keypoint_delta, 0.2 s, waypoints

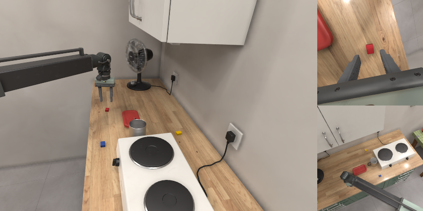R -288 530 1010, 0 100 1, -99 1 -12, 49. Camera 610, 4 48 88, 100 -8 0

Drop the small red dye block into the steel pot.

R500528500
